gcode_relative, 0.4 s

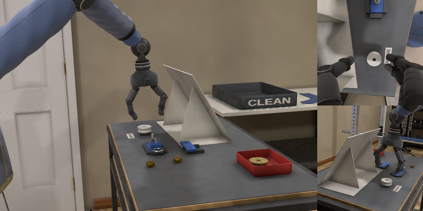R 680 291 114, 6 3 -100, -99 -14 -7, 86, tips 0 -55 177, 15 53 178, -15 53 178. Camera 721 -1333 464, 0 98 -20, 100 -1 -3

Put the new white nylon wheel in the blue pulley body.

G91 G1 X-8.2 Y14.6 Z-17.3 A-1.8 B3.1 C1.9 S85.6
